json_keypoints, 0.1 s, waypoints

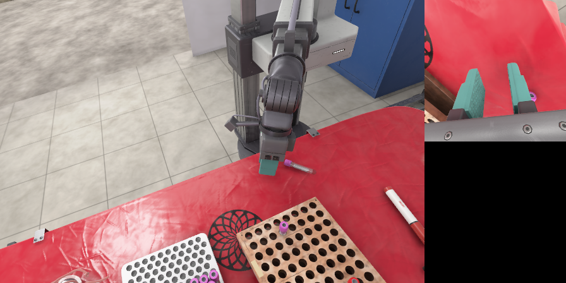R 471 -330 44, 14 -22 -96, -87 44 -23, 32. Camera 817 -530 561, -67 14 -72, 34 93 -13
{"arm": {"points": [453.9, -302.7, 160.2, 493.3, -340.9, 50.4, 448.5, -318.2, 38.5]}}

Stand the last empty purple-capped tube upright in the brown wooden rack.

{"arm": {"points": [444.0, -297.0, 157.5, 485.7, -316.2, 43.6, 444.9, -285.8, 35.3]}}
